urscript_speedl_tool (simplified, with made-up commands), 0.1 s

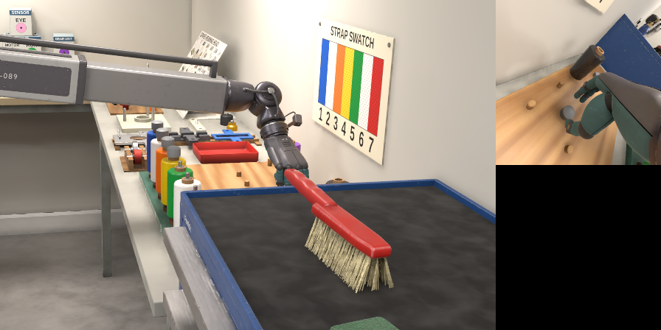R 120 538 1578, 0 100 0, 51 0 -86, 47, tips 15 17 122, 24 79 123, 6 79 123, -8 31 78, -18 32 70. Base. Camera 589, 1 28 96, 100 -4 0

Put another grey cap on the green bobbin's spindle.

speedl(in_tool([0.000, -0.005, 0.050, 0.00, 0.00, 0.00]), a=5)
rq_move(131)
set_thumb([0.000, 0.000, 0.000])
set_index([0.002, -0.023, 0.000])
set_middle([0.000, -0.036, 0.002])
set_ring([0.000, 0.000, 0.000])
set_little([0.000, 0.000, 0.000])
set_base([0.000, 0.000, 0.00])
